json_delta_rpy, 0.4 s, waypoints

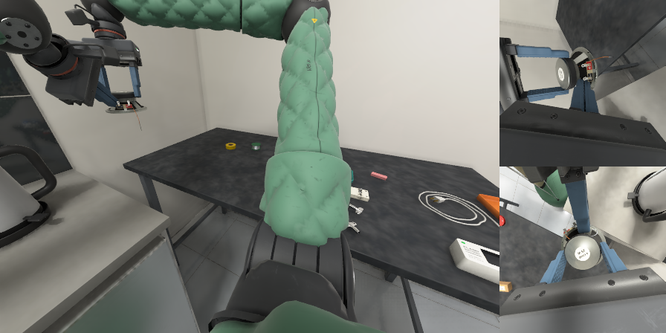R 597 -438 335, -12 21 -97, 84 54 1, 63. L 581 -390 321, 38 -69 -61, -19 59 -79, 0. Camera 92 -92 377, 31 -82 -48, -94 -35 1

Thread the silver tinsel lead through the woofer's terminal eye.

{"right": {"position": {"x": 0.8, "y": -0.2, "z": 0.7}, "rotation": {"roll": -0.2, "pitch": 0.5, "yaw": -0.7}, "grip": 0.48}, "left": {"position": {"x": -1.7, "y": 0.1, "z": 1.0}, "rotation": {"roll": -4.2, "pitch": -6.5, "yaw": -2.0}, "grip": 0.04}}
